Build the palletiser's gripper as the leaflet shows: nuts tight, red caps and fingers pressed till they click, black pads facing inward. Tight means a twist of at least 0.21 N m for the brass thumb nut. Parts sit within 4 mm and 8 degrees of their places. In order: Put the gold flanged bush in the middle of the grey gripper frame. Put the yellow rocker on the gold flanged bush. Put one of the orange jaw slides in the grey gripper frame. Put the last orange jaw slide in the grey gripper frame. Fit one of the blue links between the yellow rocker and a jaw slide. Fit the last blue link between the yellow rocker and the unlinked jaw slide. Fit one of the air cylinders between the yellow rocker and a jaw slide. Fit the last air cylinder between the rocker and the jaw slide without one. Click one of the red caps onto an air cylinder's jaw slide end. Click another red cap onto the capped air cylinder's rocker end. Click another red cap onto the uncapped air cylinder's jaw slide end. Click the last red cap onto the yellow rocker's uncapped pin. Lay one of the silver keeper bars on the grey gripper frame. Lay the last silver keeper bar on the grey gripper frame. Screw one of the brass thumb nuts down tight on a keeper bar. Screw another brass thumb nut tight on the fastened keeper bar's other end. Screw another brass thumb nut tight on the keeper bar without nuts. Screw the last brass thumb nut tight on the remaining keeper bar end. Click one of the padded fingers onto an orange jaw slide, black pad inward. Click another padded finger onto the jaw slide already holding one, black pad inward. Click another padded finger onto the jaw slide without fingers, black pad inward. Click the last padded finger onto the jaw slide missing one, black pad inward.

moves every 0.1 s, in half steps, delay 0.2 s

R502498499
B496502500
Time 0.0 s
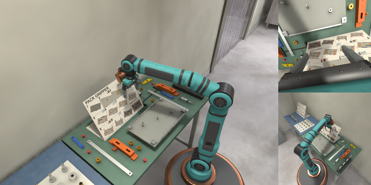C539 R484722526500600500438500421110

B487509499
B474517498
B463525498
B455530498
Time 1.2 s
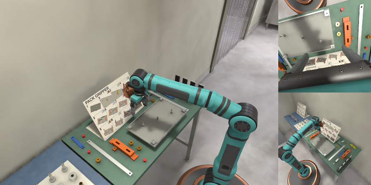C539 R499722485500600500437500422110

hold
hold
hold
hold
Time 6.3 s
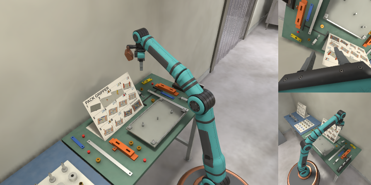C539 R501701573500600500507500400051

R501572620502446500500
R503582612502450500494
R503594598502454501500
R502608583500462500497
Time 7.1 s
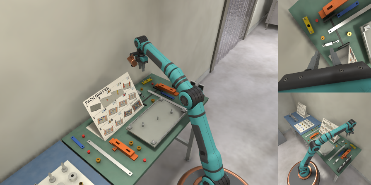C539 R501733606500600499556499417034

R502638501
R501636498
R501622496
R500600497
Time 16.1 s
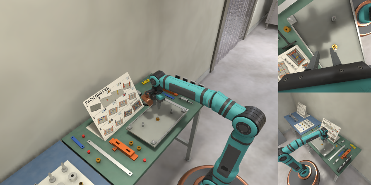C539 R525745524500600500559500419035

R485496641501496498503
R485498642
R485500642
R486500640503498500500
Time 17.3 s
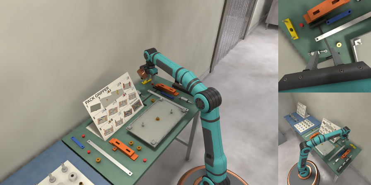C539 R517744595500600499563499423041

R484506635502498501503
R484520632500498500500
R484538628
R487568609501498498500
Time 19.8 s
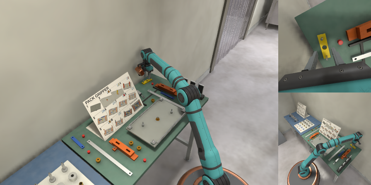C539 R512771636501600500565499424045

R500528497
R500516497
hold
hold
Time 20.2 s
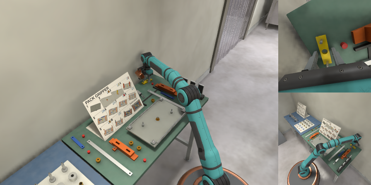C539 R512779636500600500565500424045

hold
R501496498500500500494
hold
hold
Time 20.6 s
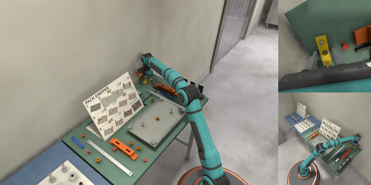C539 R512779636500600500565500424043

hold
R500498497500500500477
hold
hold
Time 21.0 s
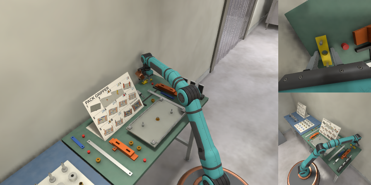C539 R512779636500600500565500424030

hold
R501480496500502500500
R500448494500504500500
R502410486500512500500
R503380471500520500500
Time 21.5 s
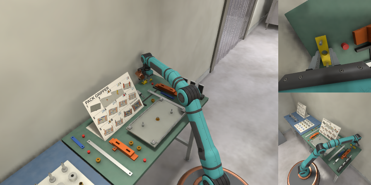C539 R512777636500600500564500423029

R506372448500528500500
R509378422500536500500
R513400397500540500500
R516428376500542500500
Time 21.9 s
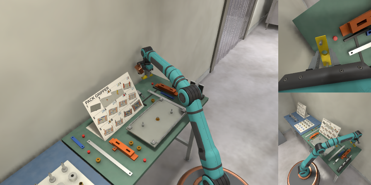C539 R513758629500600500553500415029

R517454364500542500500
R516474355500542500500
R518486355500542500500
R518492352500540500500
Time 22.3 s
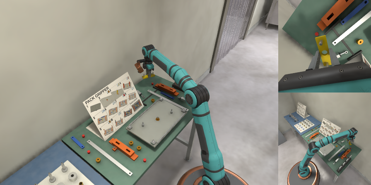C539 R516749608500600500530500405029

R519494352500540500500
R518494353500540500500
R517494353500540500500
R518494353500540500500
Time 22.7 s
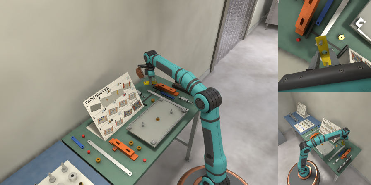C539 R519748583500600500507500400029

R518496352500540500500
R519496353498540500500
R518496353498540500500
R518494353498542502500
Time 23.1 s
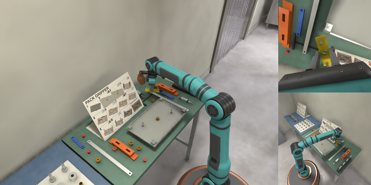C539 R521748559501600500483500401029

R517494352500542502500
R517496353500540500500
R517500353500540500500
R518504355498540501500
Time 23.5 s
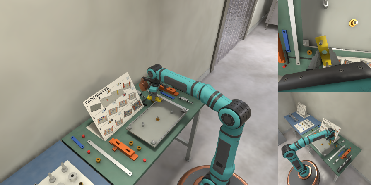C539 R524748535500600501460500408029

R517514364498538501500
R517530382498532501500
R512536413500524500500
R506532451
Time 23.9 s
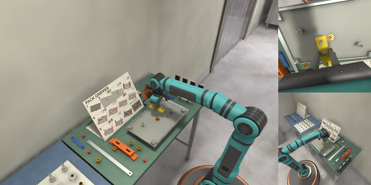C539 R527751512500600500441500419029

R502518480
hold
hold
R502496499
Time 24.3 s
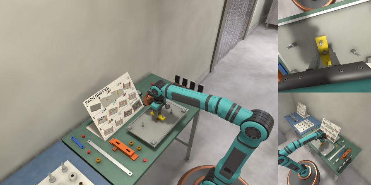C539 R528756506500600500436500423029

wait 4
R503498500
hold
hold
hold
R502500499
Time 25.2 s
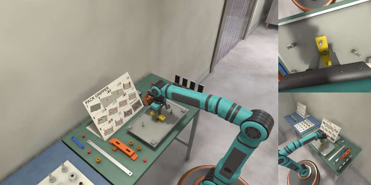C539 R528756506500600500436500423029

R500502500
R501508502
R503512500
R502518499
R503524497
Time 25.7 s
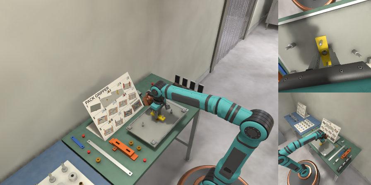C539 R528758506500600500436500423029

R502526499
R502524499
R502520499
hold
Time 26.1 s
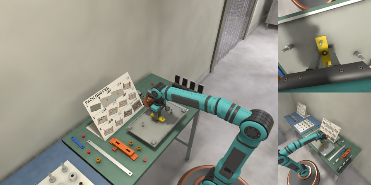C539 R528760506499600500436500423029

hold
R502510499
R502498499
R502486499
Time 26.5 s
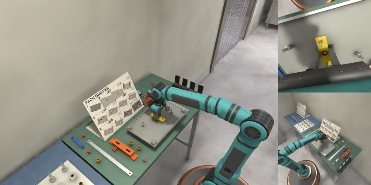C539 R528760506499600500436499423029

R502476499
R502466499500500500500
R502466499
R502476499
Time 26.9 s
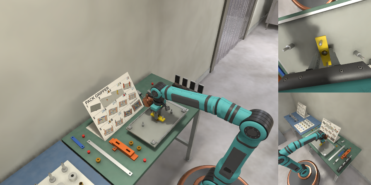C539 R528758506500600500436500423029

hold
hold
hold
hold
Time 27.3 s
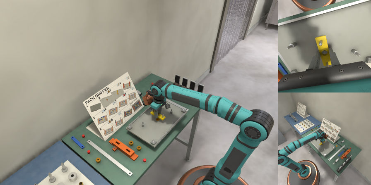C539 R528755506500600500436500423029

R502498499
R502502499
R502510499
R502516499
R502520499
R502524499
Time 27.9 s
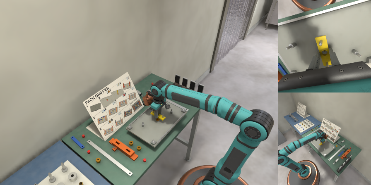C539 R528757506500600500436500423029

R502528499
R502528499
R502518499
R502508499
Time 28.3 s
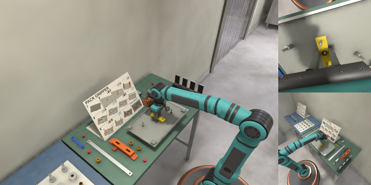C539 R528762506500600500436500423029

hold
hold
hold
R502498499500500500515
hold
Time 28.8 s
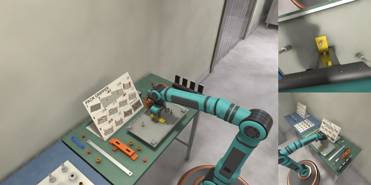C539 R528763506500600500436500423029

hold
hold
R500484497
R499456496
R484430484
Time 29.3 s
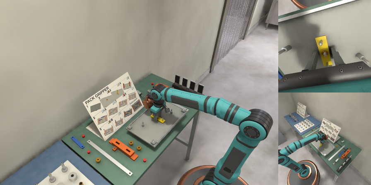C539 R528763506500600500436500423044

R459416463
R432422439500500500503
R412440422
R401462411
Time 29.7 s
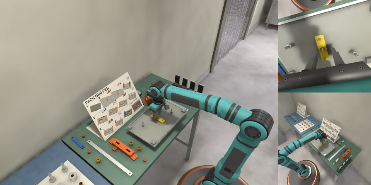C539 R524753503500600500436500423047

R396480405
R392492403498500501504
R390496401
R392500400
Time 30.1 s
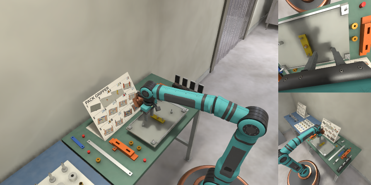C539 R507746488501600501436501423051

R393502401
R394512403498502501503
R394526406
R403552414
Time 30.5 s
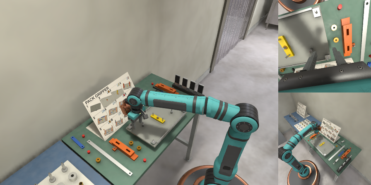C539 R489746472500600501436501423054

R420580429
R444598448
R469600469
R487580485
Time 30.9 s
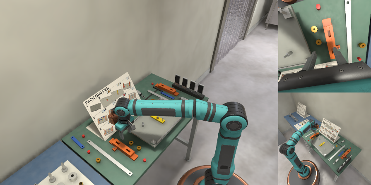C539 R473756458500600500436501423054

R497548497
R500520500
hold
R503500500
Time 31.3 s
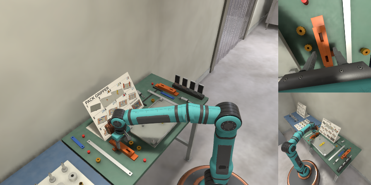C539 R470768455500600500436500423054

hold
hold
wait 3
R504496502
hold
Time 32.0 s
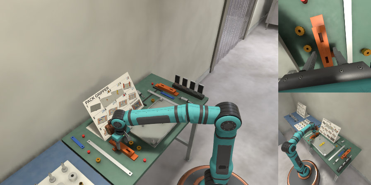C539 R470769455500600500436500423054

hold
R503498500
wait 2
R503520500
R503540500
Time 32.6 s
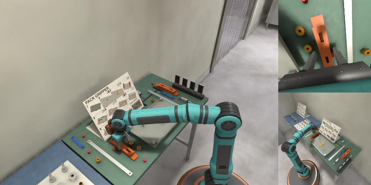C539 R471769456500600500436500423054

R503550500
R503540500
R503524500
hold
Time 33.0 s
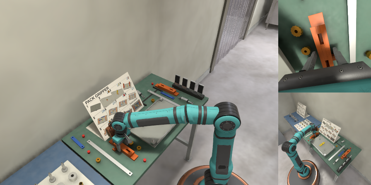C539 R471776456500600500436500423054

hold
hold
R503498500500500500495
hold
hold
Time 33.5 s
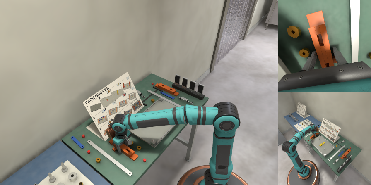C539 R471777456500600500436500423054

hold
R503496500500500500477
hold
hold
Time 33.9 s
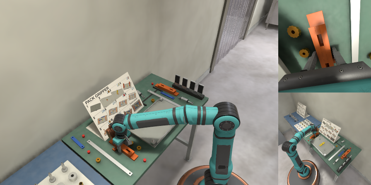C539 R471777456500600500436500423040

hold
R503480500
R503452500
R505414503
R509384508
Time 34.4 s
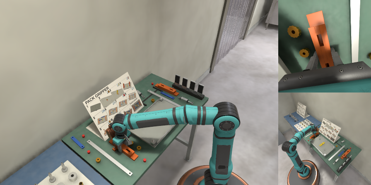C539 R471776456500600500436500423040

R520366517
R532364528
R549376545
R565398563
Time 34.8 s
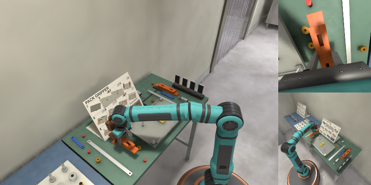C539 R473756458500600500436500423040

R580422577
R590446586
R598466592
R601482596
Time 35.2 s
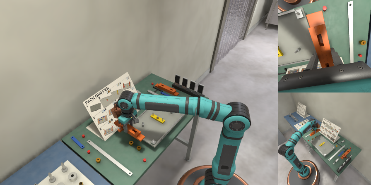C539 R485742469500600499436500423040

R602490597
R602494597
R602494597
R602496597
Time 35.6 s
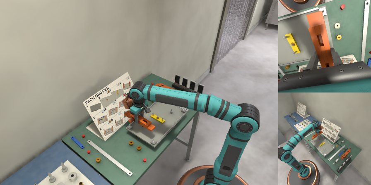C539 R501740485500600499436499423040

R602496597
R602496597
R602496597
R604496596502498499500
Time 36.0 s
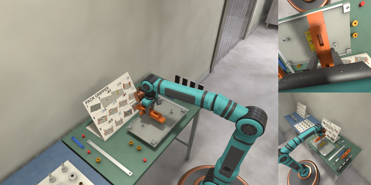C539 R518740502500600499436499423040

R602498597
R602500597
R600508596
R599520595
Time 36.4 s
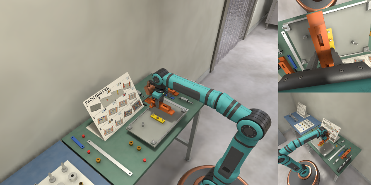C539 R534740518500600499436499423040

R585534581
R563550557
R538548534
R519534513
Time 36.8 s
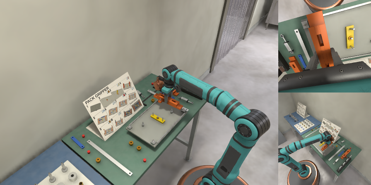C539 R549745532500600499436499423040

R507514505
hold
hold
hold
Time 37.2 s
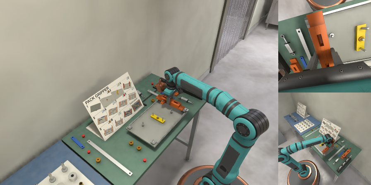C539 R551750534500600500437500423040

hold
hold
R500494497
R499494496
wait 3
R500498497
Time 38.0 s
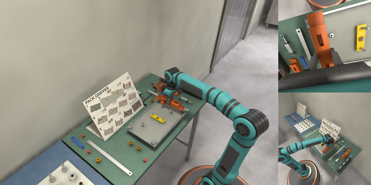C539 R551751534500600500436500423040

R500502497
R502508496501502502500
R500512497
R500518497
R500524497500500500500
